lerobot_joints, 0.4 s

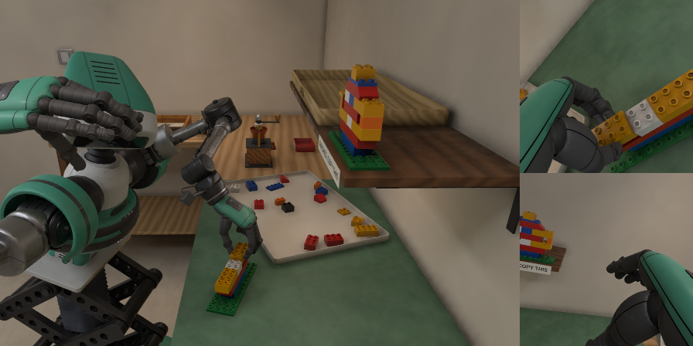R joints 12 92 75 91 105 -82 23, 404 -440 464, 58 42 -70, 80 -12 59, 96, tips 15 -12 123, 21 106 124, 4 106 125, -13 107 122, -28 104 102. L joints 133 17 -99 111 76 -79 92, 483 -72 73, 0 -1 -100, -100 8 0, 25, tips 15 -27 124, 23 -68 125, 6 -68 125, -11 -43 56, -22 -42 51. Torso joints 133. Base. Camera 683 -865 621, -17 91 -39, 98 19 1
{"right_j1.pos": 12.0, "right_j2.pos": 92.0, "right_j3.pos": 74.5, "right_j4.pos": 91.4, "right_j5.pos": 105.2, "right_j6.pos": -82.2, "right_j7.pos": 22.6, "right_grip.pos": 100, "right_thumb_x.pos": 14.9, "right_thumb_y.pos": -12.0, "right_thumb_z.pos": 123.1, "right_index_x.pos": 21.1, "right_index_y.pos": 105.7, "right_index_z.pos": 124.2, "right_middle_x.pos": 4.0, "right_middle_y.pos": 106.4, "right_middle_z.pos": 125.3, "right_ring_x.pos": -12.5, "right_ring_y.pos": 106.7, "right_ring_z.pos": 121.6, "right_little_x.pos": -28.2, "right_little_y.pos": 104.4, "right_little_z.pos": 102.2, "left_j1.pos": 132.7, "left_j2.pos": 17.1, "left_j3.pos": -99.3, "left_j4.pos": 110.5, "left_j5.pos": 75.9, "left_j6.pos": -78.6, "left_j7.pos": 91.8, "left_grip.pos": 27, "left_thumb_x.pos": 15.0, "left_thumb_y.pos": -27.1, "left_thumb_z.pos": 123.9, "left_index_x.pos": 23.2, "left_index_y.pos": -67.5, "left_index_z.pos": 125.2, "left_middle_x.pos": 6.4, "left_middle_y.pos": -67.5, "left_middle_z.pos": 124.8, "left_ring_x.pos": -10.5, "left_ring_y.pos": -42.5, "left_ring_z.pos": 56.0, "left_little_x.pos": -22.0, "left_little_y.pos": -41.7, "left_little_z.pos": 50.6, "t1.pos": 132.8, "forward.pos": 0.0, "left.pos": 0.0, "turn_left.pos": 0.0}

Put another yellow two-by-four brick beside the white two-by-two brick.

{"right_j1.pos": 11.9, "right_j2.pos": 92.0, "right_j3.pos": 74.5, "right_j4.pos": 91.4, "right_j5.pos": 105.2, "right_j6.pos": -82.1, "right_j7.pos": 22.5, "right_grip.pos": 100, "right_thumb_x.pos": 14.9, "right_thumb_y.pos": -12.0, "right_thumb_z.pos": 123.1, "right_index_x.pos": 21.1, "right_index_y.pos": 105.6, "right_index_z.pos": 124.2, "right_middle_x.pos": 3.9, "right_middle_y.pos": 106.3, "right_middle_z.pos": 125.3, "right_ring_x.pos": -12.6, "right_ring_y.pos": 106.7, "right_ring_z.pos": 121.6, "right_little_x.pos": -28.2, "right_little_y.pos": 104.3, "right_little_z.pos": 102.2, "left_j1.pos": 131.9, "left_j2.pos": 16.9, "left_j3.pos": -100.1, "left_j4.pos": 111.0, "left_j5.pos": 74.6, "left_j6.pos": -78.1, "left_j7.pos": 92.7, "left_grip.pos": 11, "left_thumb_x.pos": 18.7, "left_thumb_y.pos": -59.6, "left_thumb_z.pos": 110.1, "left_index_x.pos": 21.3, "left_index_y.pos": -49.9, "left_index_z.pos": 119.0, "left_middle_x.pos": 5.6, "left_middle_y.pos": -50.9, "left_middle_z.pos": 117.8, "left_ring_x.pos": -10.8, "left_ring_y.pos": -42.8, "left_ring_z.pos": 55.8, "left_little_x.pos": -21.2, "left_little_y.pos": -40.9, "left_little_z.pos": 50.9, "t1.pos": 132.8, "forward.pos": 0.0, "left.pos": 0.0, "turn_left.pos": 0.0}
